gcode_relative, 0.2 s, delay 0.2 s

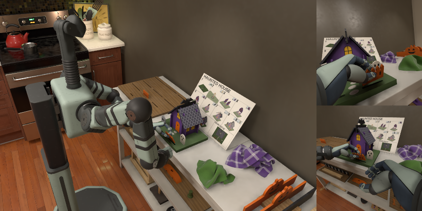R 340 -333 81, 0 71 -71, 100 0 0, 28, tips 13 19 104, 18 59 105, 3 60 106, -10 61 102. L 466 -223 60, 28 -81 -52, -87 2 -50, 1, tips 13 -35 104, 18 -49 105, 4 -48 103, -10 -55 102. Base. Camera -160 -1091 943, 45 71 -54, 85 -52 3

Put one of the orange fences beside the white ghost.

T2 G91 G1 X-1.2 Y0.1 Z-2.5 A0.0 B-0.1 C-0.2 S0.0
